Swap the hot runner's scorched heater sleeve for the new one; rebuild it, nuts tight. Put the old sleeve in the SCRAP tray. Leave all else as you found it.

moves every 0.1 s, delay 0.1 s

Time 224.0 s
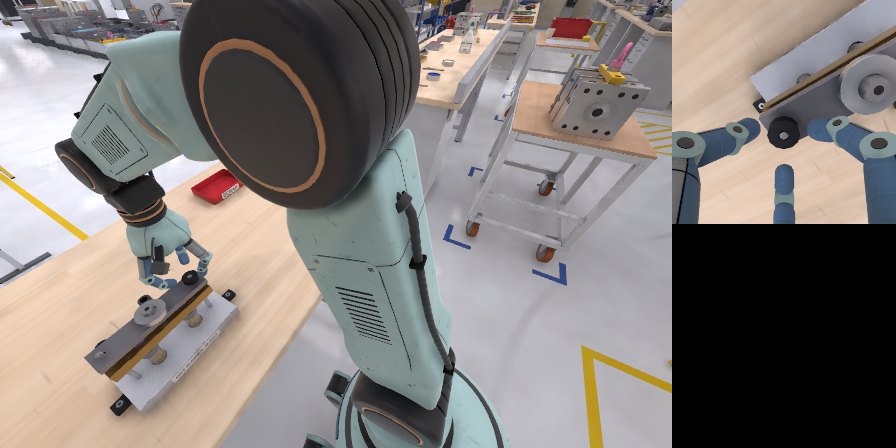C545 R422606324500600500400500504046t500469647i527516646m474516647e493510287 E434545

R500511500
R500507500
hold
hold
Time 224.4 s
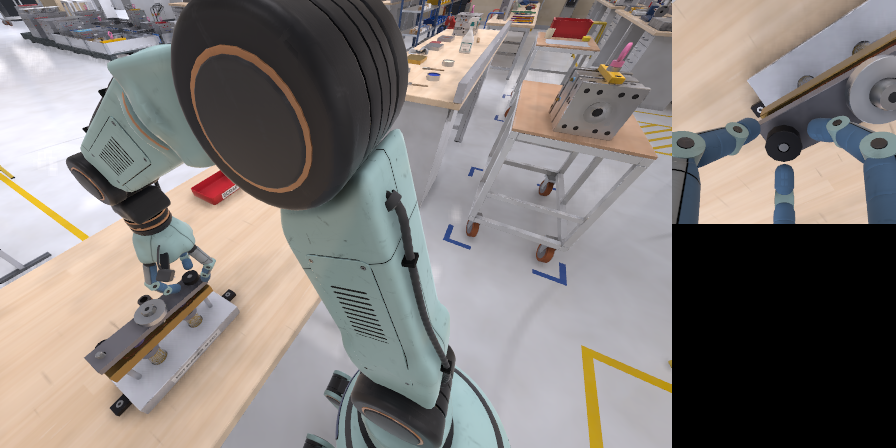C545 R422609324500600500400500504046t500469647i527516646m474516647e492510288 E434545

hold
R500488500
R497476499500498500500
R483472493500491500500
R467475486500482500500
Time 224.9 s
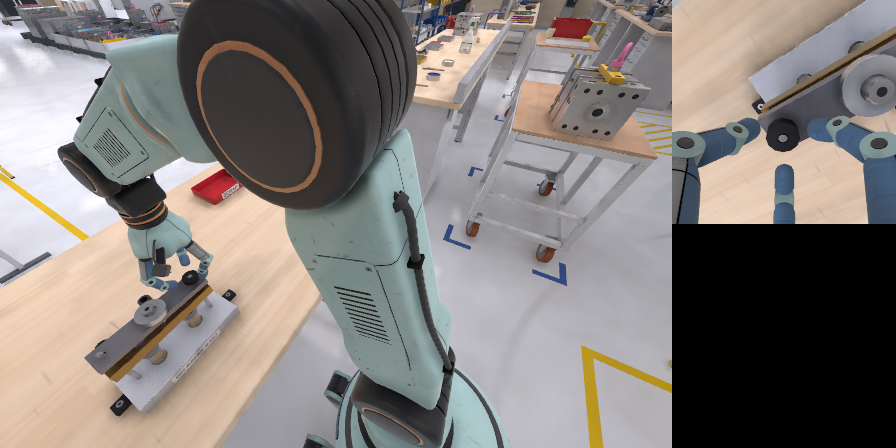C545 R420602323500600500400500501046t500469647i527516646m474516647e492510287 E434545

R454485481500475500500
R447497478500471500500
R445508477500468500500
R445517477500467501500
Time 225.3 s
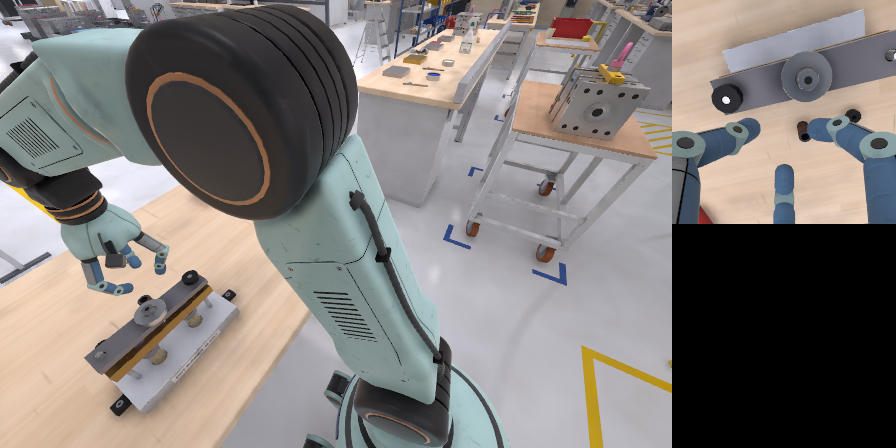C545 R400597315501600500407501463046t500469647i527516646m474516647e478516289 E434545

R450528480500468501500
R456537482500469501500
R459543483500469501500
R461546485500468501500
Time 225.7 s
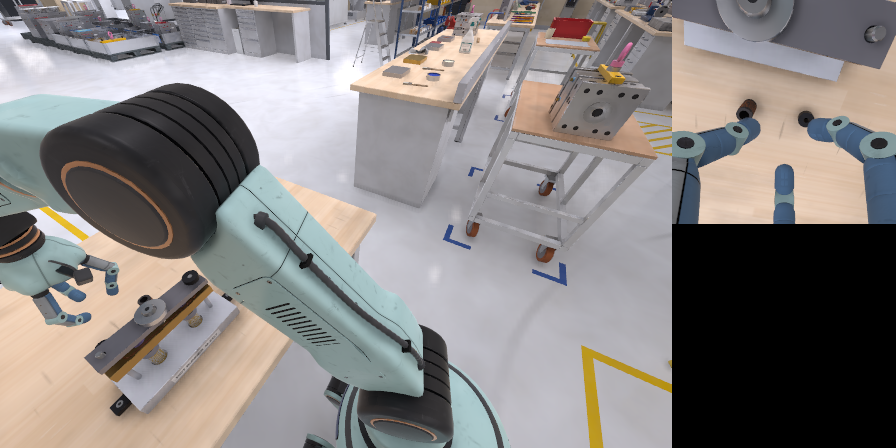C545 R379610306501600500435501424046t500469647i527516646m474516647e459529289 E434545

R472549489500469501500
R483551494500471501500
R493541498500478501500
R498529500500485501500
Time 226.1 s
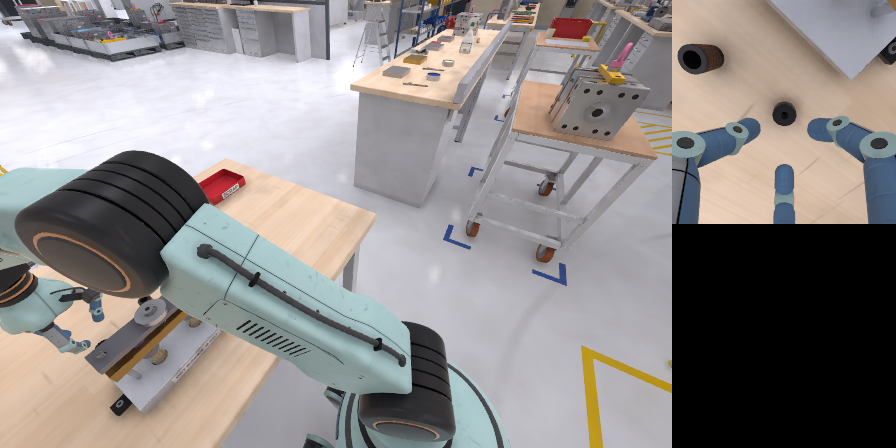C545 R369628302501600500469500405046t500469647i527516646m474516647e450538289 E434545

R501515500500492501500
R501505500
hold
hold
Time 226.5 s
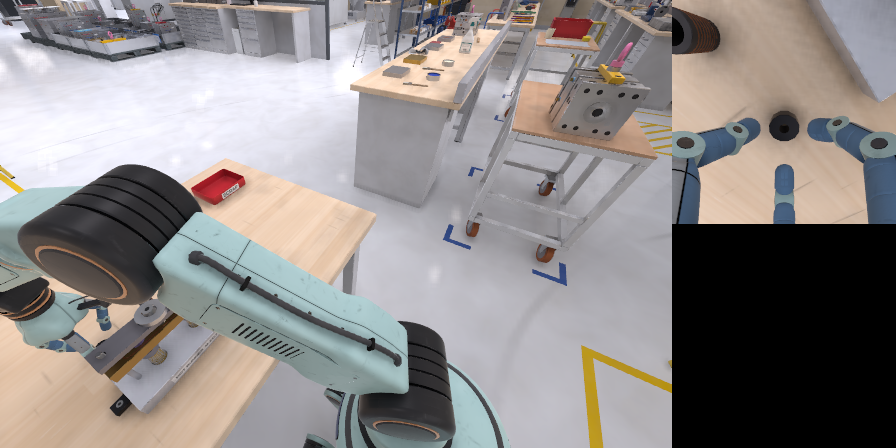C545 R368636302500600500484500401046t500469647i527516646m474516647e448541290 E434545

R500509500
R500517500
R500520500
R500517500
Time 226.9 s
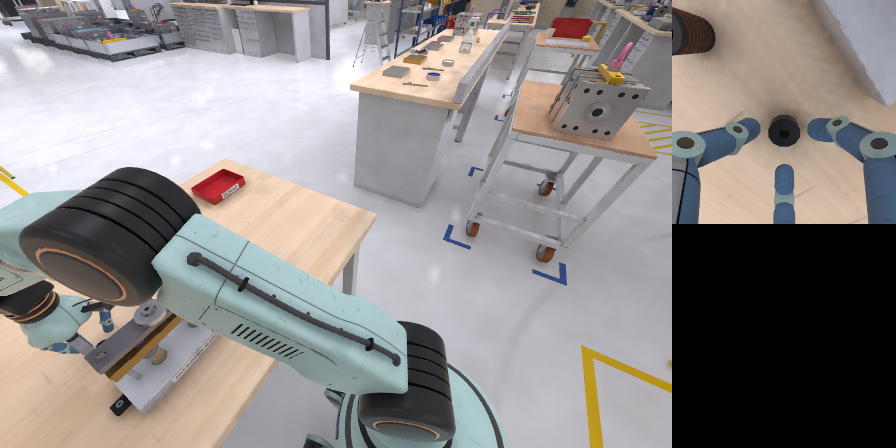C545 R368641302500600500484500401046t500469647i527516646m474516647e447543290 E434545

R501510500
R500504500
hold
R500500500
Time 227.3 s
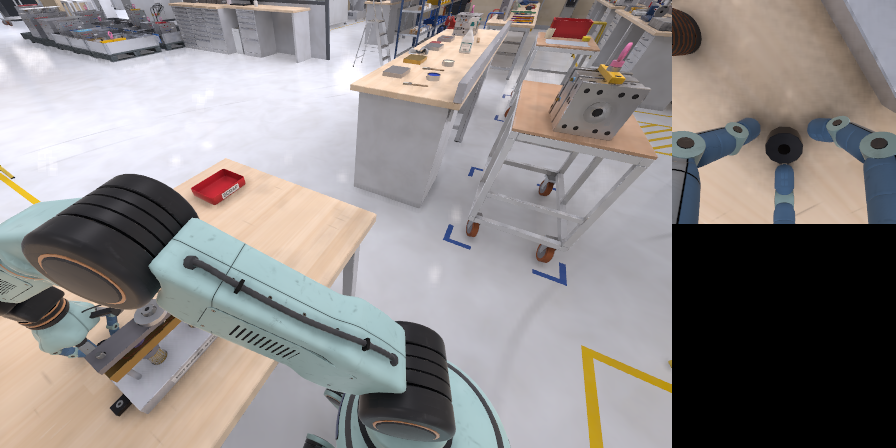C545 R368645302500600500484500401046t500469647i527516646m474516647e446544290 E434545

Rt500507500i495497500m505496500
Rt500502499i499499500m502498499
Rt500506498i494496498m507496498
Rt500505500i496498500m505498500
Rt500503501m503498501
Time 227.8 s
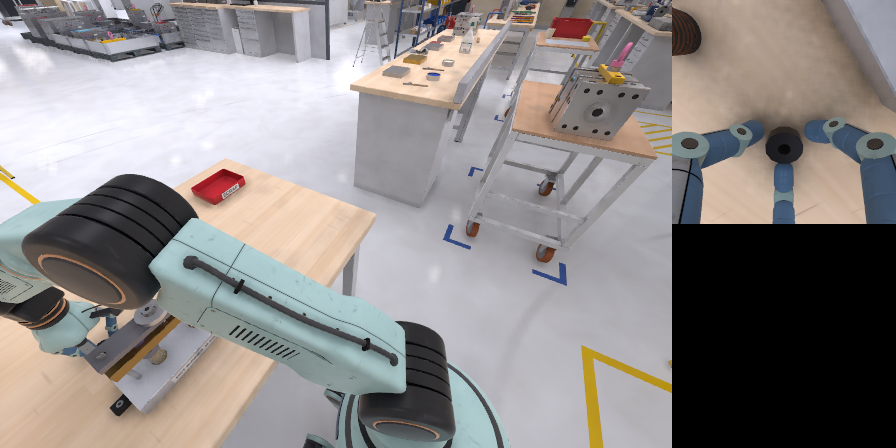C545 R368645302500600500484500401035t500474646i523513646m478512646e446544290 E434545

Rt500503501i498499501m503498501
Rt500504500i497498500
Rt500502499i499499499m502499499
Rt500505498i494497498m507496497
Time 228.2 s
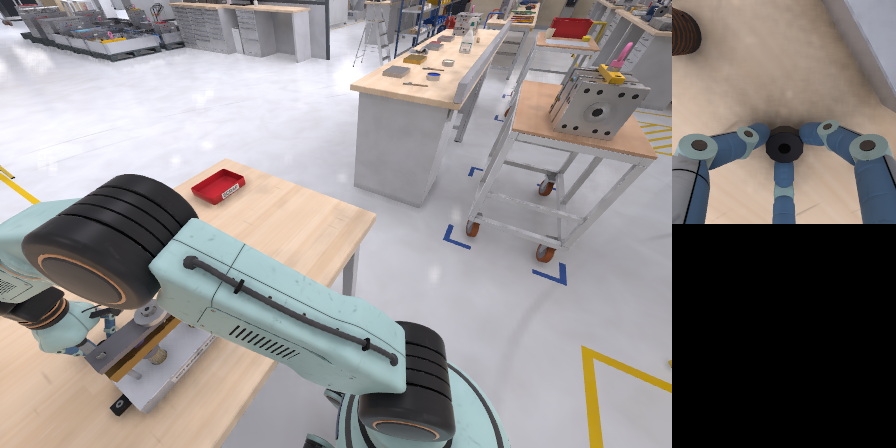C545 R368645302500600500484500401028t500478647i520512646m481511647e446544290 E434545

Rt500507497i491495496m510494495
R500498500t500507497
R500489500500495500500t500507497i491495496
R500478500500487500500t500507497
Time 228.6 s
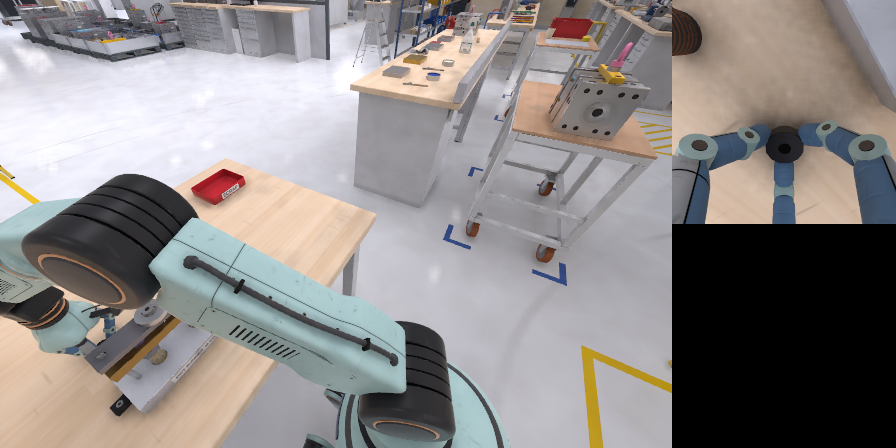C545 R369643302500600500486500401026t500479646i519511646m483510646e447543290 E434545

R500463500500479500500m509494496
R501450499500473500500t500508497i490494495m510494495
R507446496500469499500t500509496i489493494m512493494
R514446493500467499500i488493494
